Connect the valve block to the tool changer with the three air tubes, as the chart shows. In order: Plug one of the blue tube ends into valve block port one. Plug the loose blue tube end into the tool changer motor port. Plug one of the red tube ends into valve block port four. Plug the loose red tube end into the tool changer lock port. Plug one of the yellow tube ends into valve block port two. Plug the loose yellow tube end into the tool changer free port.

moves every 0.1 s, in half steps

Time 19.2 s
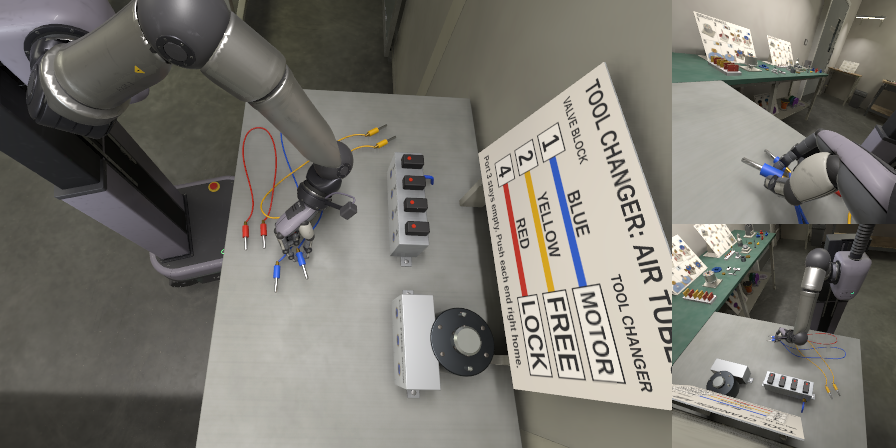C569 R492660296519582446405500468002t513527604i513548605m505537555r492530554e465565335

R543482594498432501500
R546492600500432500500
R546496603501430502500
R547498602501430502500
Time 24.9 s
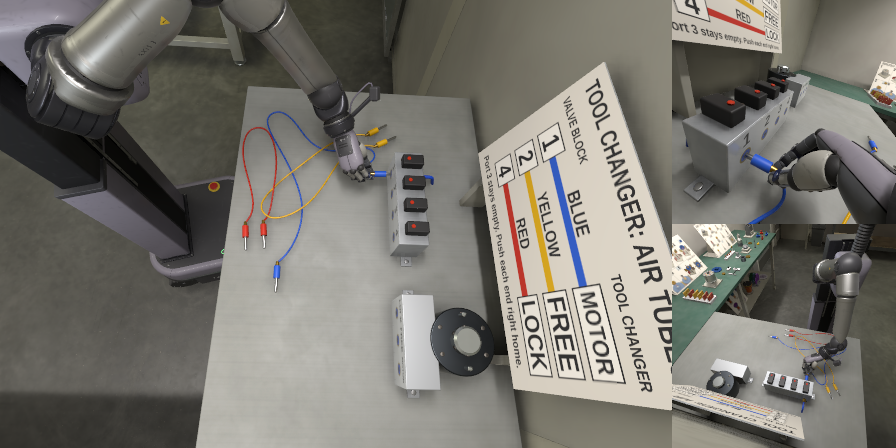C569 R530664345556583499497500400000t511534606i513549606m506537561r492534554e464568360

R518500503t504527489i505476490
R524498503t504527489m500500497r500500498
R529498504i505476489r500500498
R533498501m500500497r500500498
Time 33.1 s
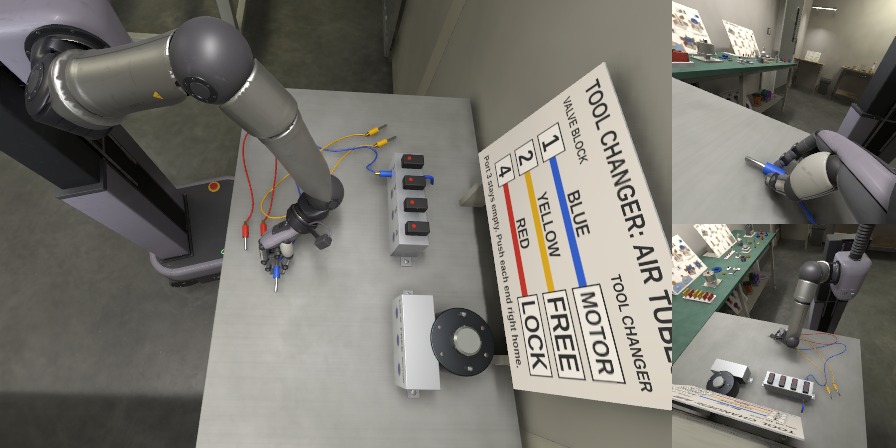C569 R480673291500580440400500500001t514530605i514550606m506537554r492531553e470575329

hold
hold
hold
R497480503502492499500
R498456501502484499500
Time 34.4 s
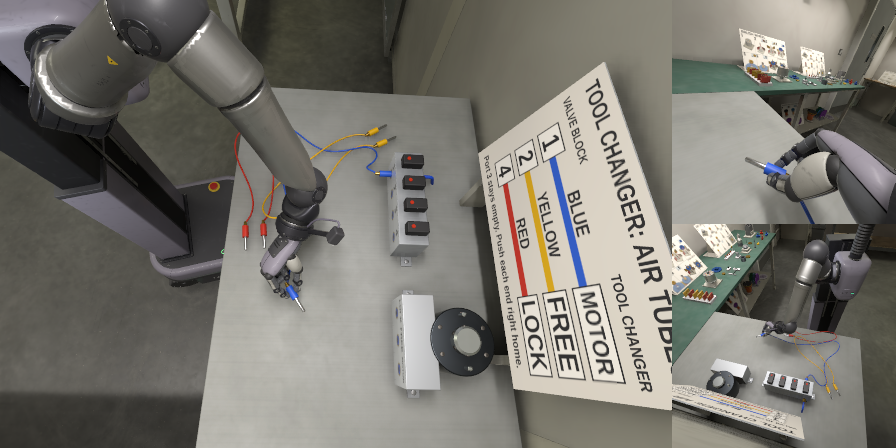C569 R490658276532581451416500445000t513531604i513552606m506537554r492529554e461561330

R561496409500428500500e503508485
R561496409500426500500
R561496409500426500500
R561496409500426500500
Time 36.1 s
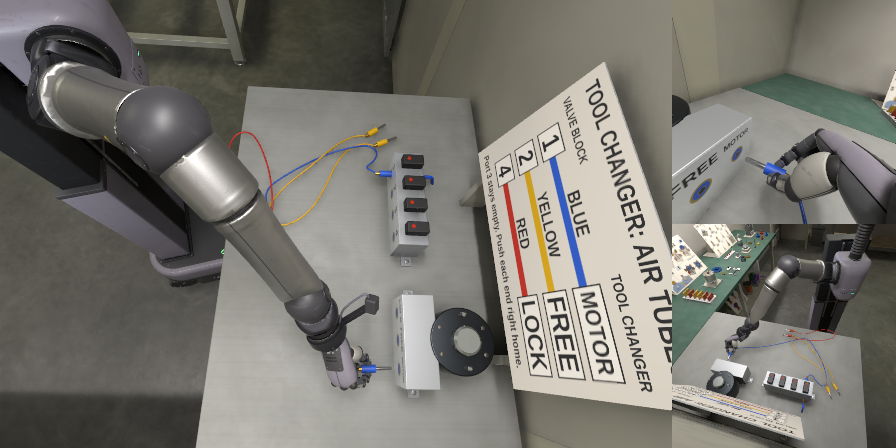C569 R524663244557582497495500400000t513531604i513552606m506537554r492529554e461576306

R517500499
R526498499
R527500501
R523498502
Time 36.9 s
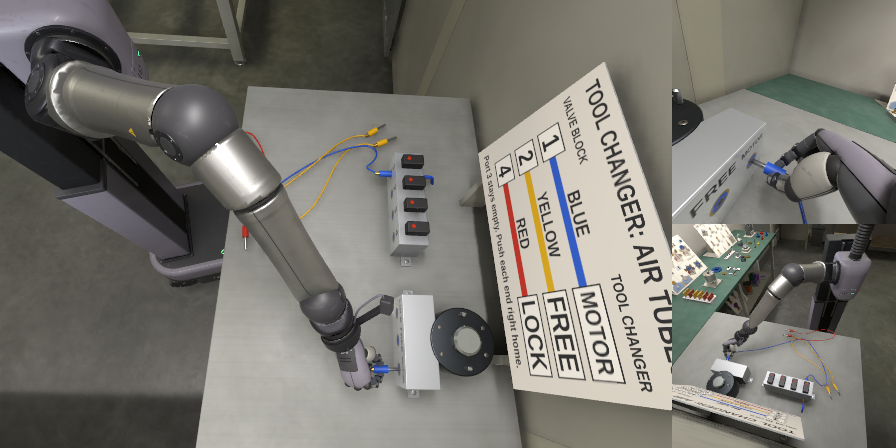C569 R530664244557582497494500400000t513531604i513552606m506537554r492529554e467581311

R515498503
R518498503
R520498502
R518500503
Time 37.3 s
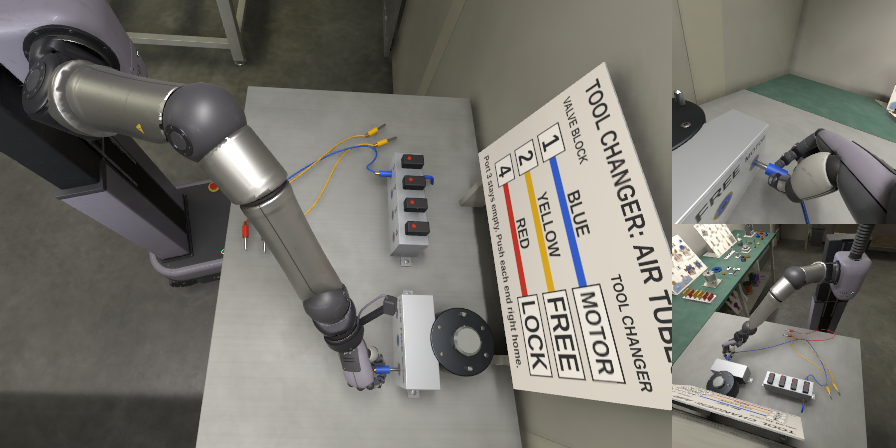C569 R531664244557582497494500400000t511532604i513552606m506537554r492529554e469583314

hold
hold
hold
hold
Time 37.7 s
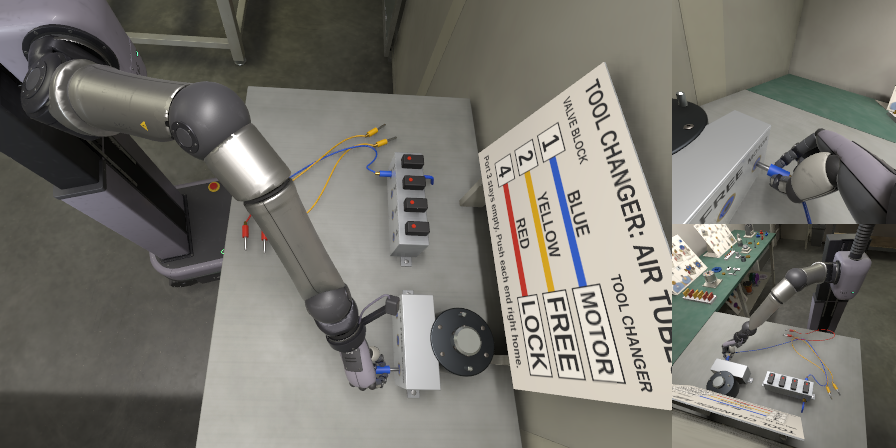C569 R532663244557582497494500400000t509532603i513552606m506537554r492529554e469584315

R510502502500498500500t503510497i501491498r500499501
Rt499500500i500499500r500500499
R507500502t500498500i500501500r500500499
Rt500497500i500502500r500501500
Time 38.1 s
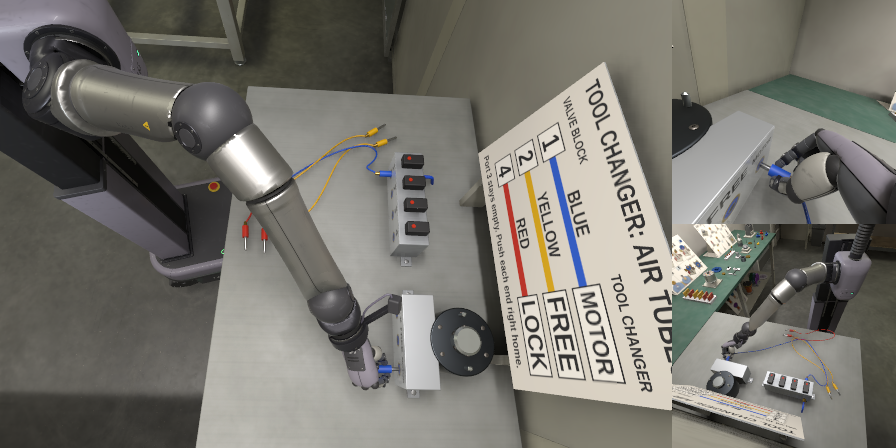C569 R533664244557582497495500400003t508530604i512554607m506537554r492529554e470584315

Rt501497500i500503499
Rt502492500i500507499m500500502r500501501
Rt503493501i500505499r500502501
Rt503494501i500502500m500500506r500503501
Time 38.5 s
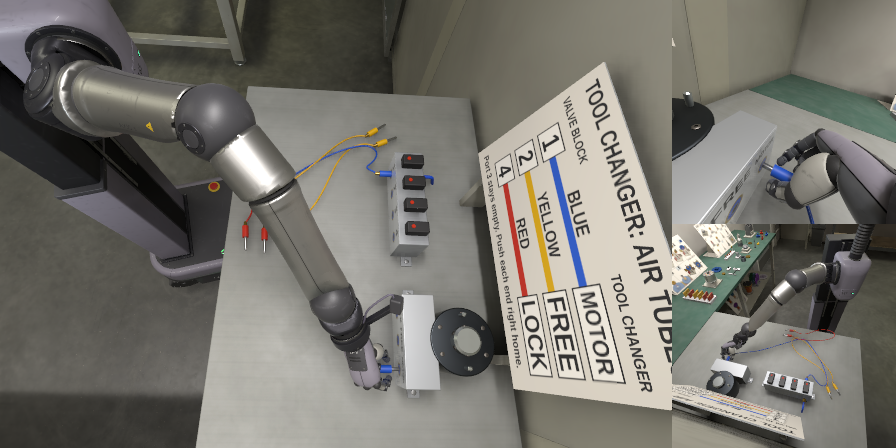C569 R533664244557582497495500400012t510524604i513559606m506537556r492530555e470585315

Ri500499500r500503501
Rm500500505
R490498501t501499500m499500502
R480498501m499500502
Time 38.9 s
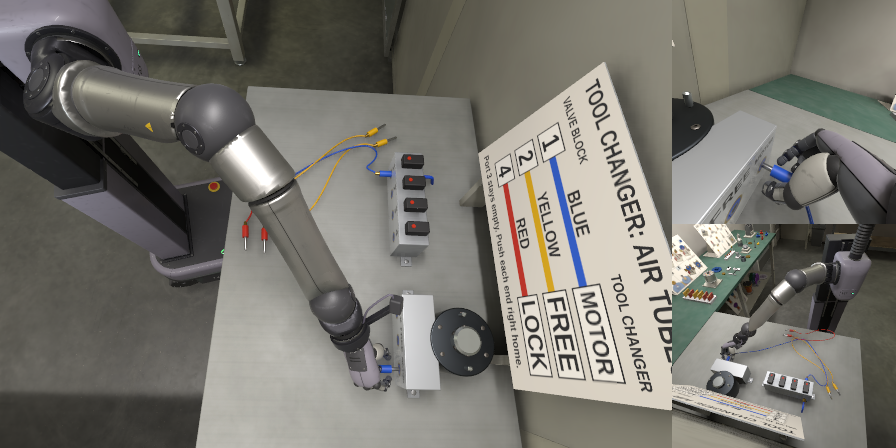C569 R533664244557582497495500400014t512521605i513559606m506537561r492533556e470584315

R476498502
Rm500500501
hold
hold
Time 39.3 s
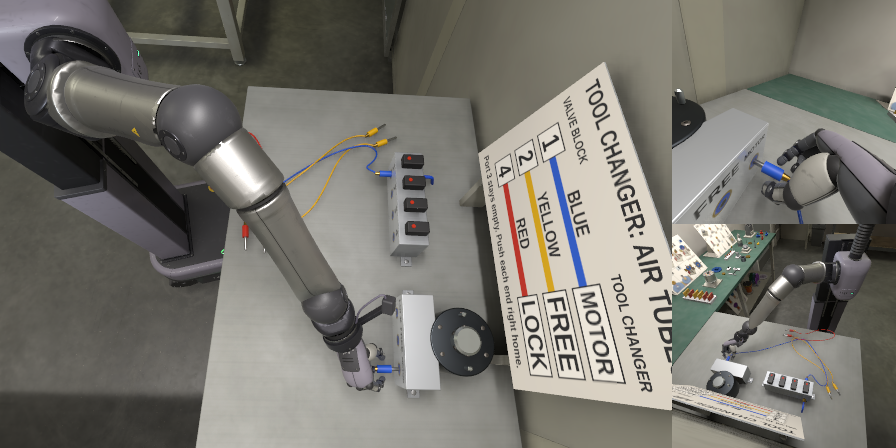C569 R530664244557582497495500400015t512521605i513559606m505537562r492533556e467581312

hold
hold
R497498500499498498500
R499498498500496497500
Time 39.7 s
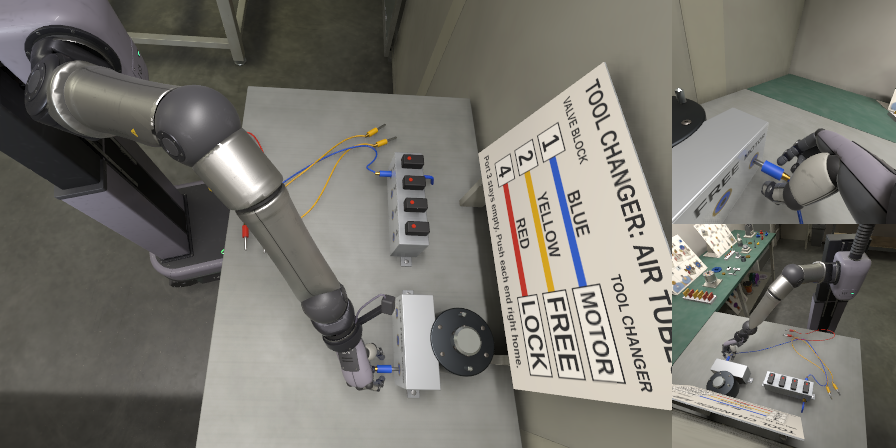C569 R530664244557582497495500400015t512521605i513559606m505537562r492533556e467581311

R497498497499494496500
R499498496499494496500
hold
hold
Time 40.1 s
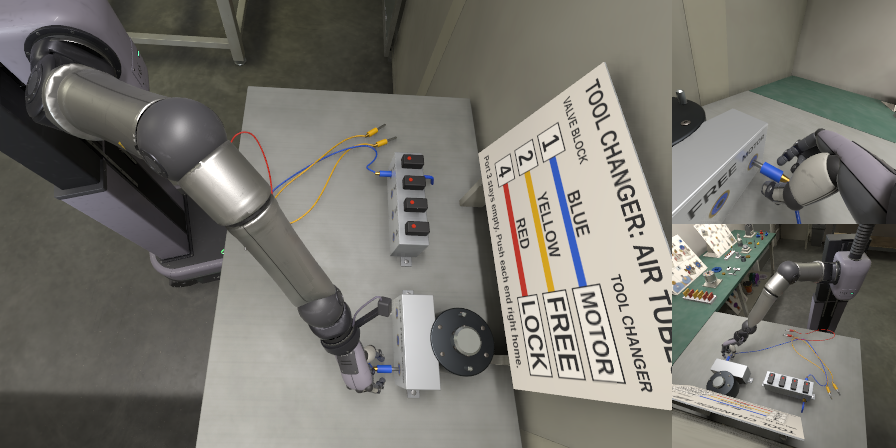C569 R530664243559581499498500400015t512521605i513559606m505537562r492533556e463580306

hold
hold
hold
Rt500505500i500494500
Ri500493500
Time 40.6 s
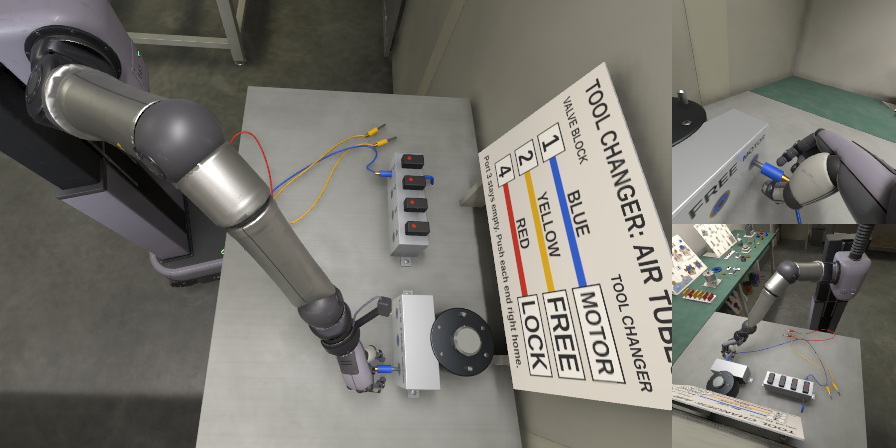C569 R530664243559581499498500400011t512523605i513556606m505537562r492533556e463580306

Rt500505500i500493500
Rt500505500i501493500
Rt500505500i501493500
Rt500503500
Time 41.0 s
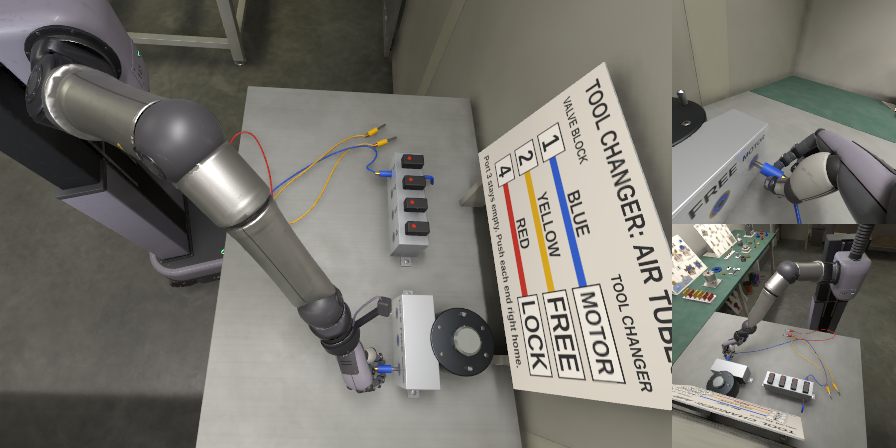C569 R530664243559581499498500400004t513527605i513550607m505537562r492533556e463580306

Rt501508497i502490496m500500499r500501499
Rt502516494i503483492m500500497r500500498
Rt502522491i504478489r500500497
Ri504479490m500500497
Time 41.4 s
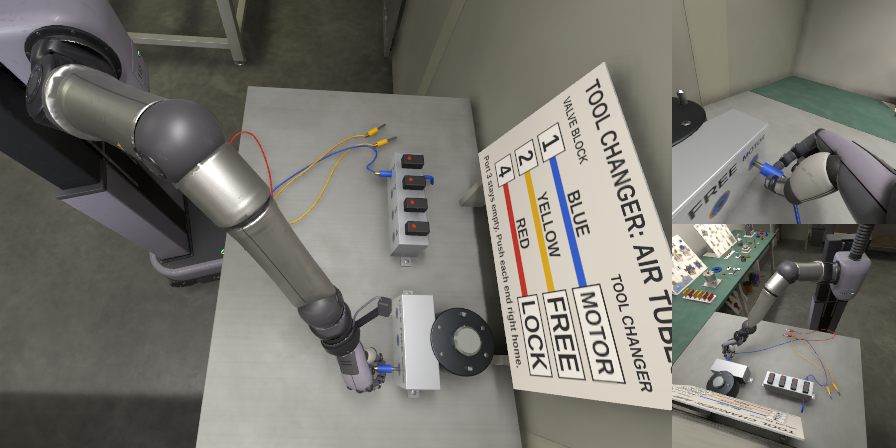C569 R530664243559581499498500400002t513528604i513548605m505537560r492534553e463580306

Rt502522491m500500497r500500498
Rr500500498
Rm500500497r500500498
hold
Rt502521492m500500498r500500498
Rm500500498r500500498
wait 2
Rt502521491m500500498r500499503
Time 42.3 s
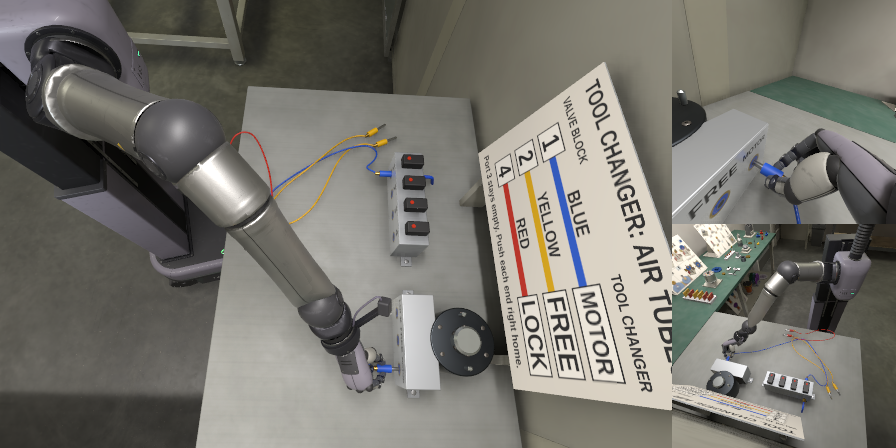C569 R530664243559581499498500400002t513528604i513548605m505537554r492534549e463580306

hold
Rr500499502
Rr500498502
hold
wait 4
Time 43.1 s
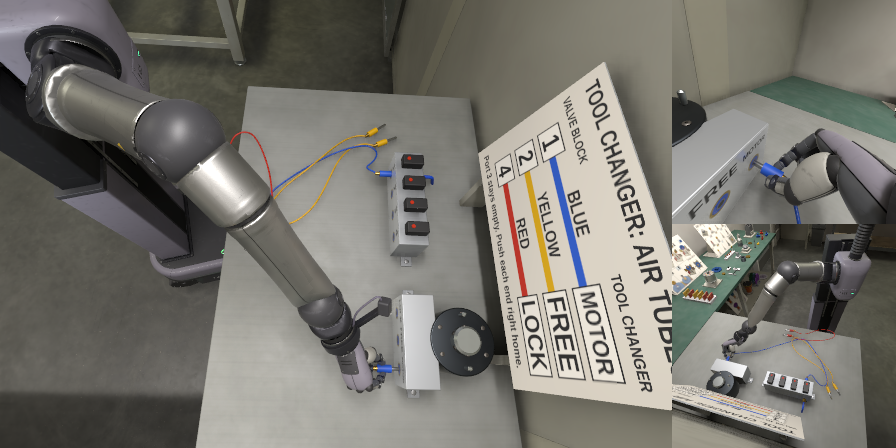C569 R530664243559581499498500400002t513528604i513548605m505537553r492531553e463580306

R501498502500500503500
R504496502501502504500
R510496502
R515496503
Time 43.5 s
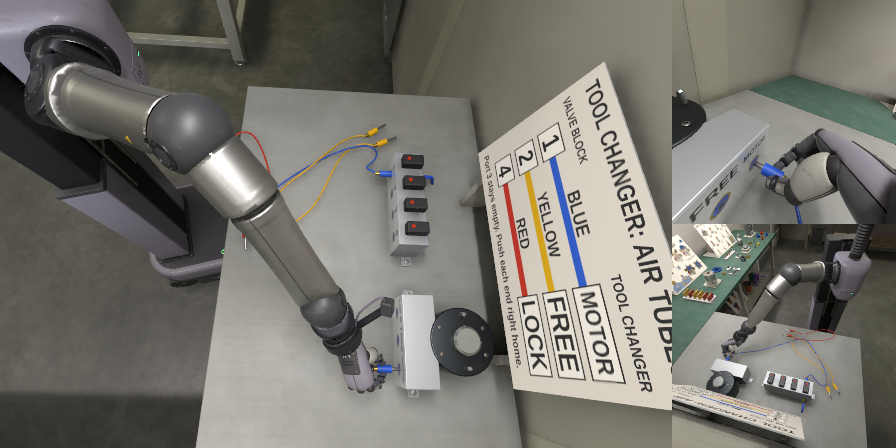C569 R531664243558582499498500400002t512528604i513548605m505537553r492531553e465581309

hold
hold
R508498504
hold
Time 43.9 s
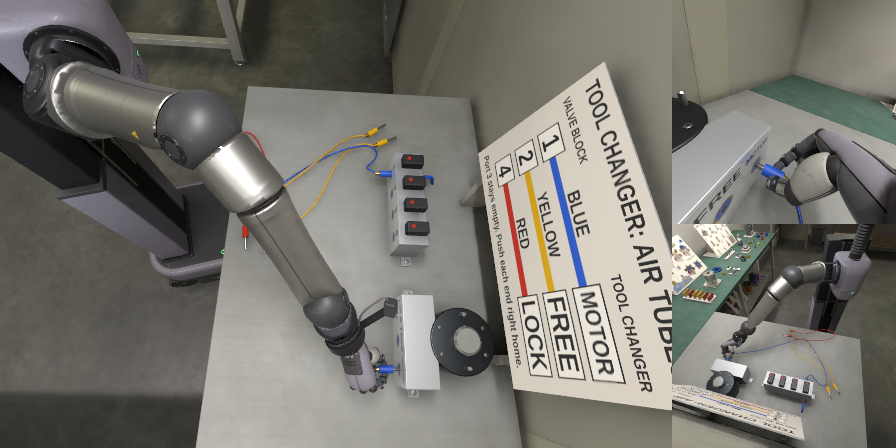C569 R532664243557582498497500400002t511528604i513548605m505537553r492531553e467583311

hold
hold
R497500503t502511497i502489496r500499501
R485500504t501500500i500499500r500500501
R473500505t500498500i500501500r500501500
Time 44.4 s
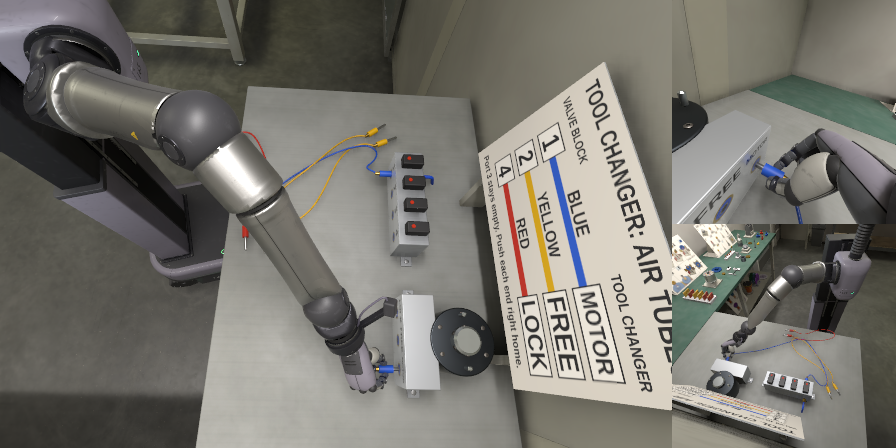C569 R531664243558582499497500400003t512527604i513549606m505537553r492530554e466582310

R464500504t500497500i500502500r500501499
R467500504i500503499
Rt499498500
Rt499500500i500503500m500500502r500500501
